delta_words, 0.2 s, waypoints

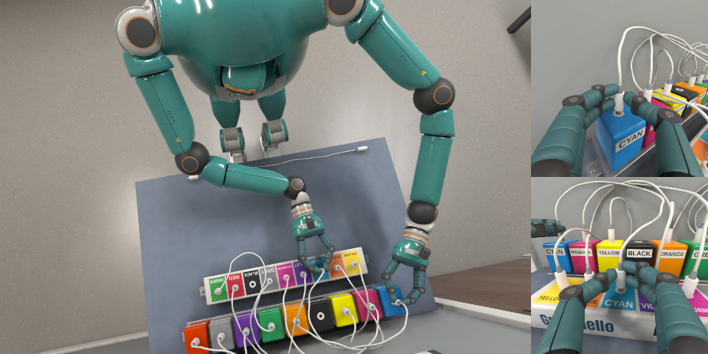R 149 914 -10, 29 -1 -96, -96 -4 -29, 7, tips 0 -11 145, 12 11 146, -12 14 146. L 329 855 -83, -37 -1 -93, -93 2 37, 7, tips 0 13 145, 12 -9 146, -12 -12 146. Base. Camera 992, 0 97 26, 100 0 0

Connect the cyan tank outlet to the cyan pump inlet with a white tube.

R down 9 tipaway 0 close 7t500517492i500488495m500487495 L down 8 tipaway 1 close 7t500483492i500512494m500514494 B500500500
